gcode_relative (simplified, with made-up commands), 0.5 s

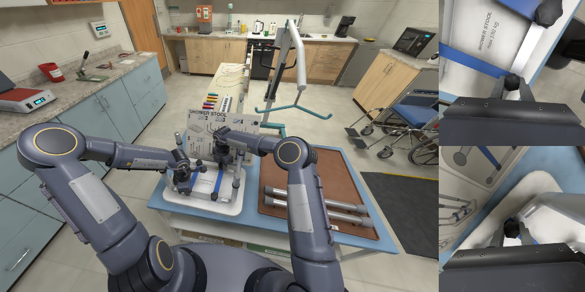R 538 86 71, 0 0 -100, -67 -74 0, 30. L 372 225 72, 0 0 -100, -96 -29 0, 30. Base. Camera 54 16 727, 69 12 -71, 18 -98 0

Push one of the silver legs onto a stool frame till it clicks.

T1 G91 G1 X0.5 Y0.1 Z6.8 A0.0 B0.0 C0.0 S45.1
T2 G91 G1 X0.8 Y0.7 Z6.2 A-0.1 B0.1 C-0.3 S45.1
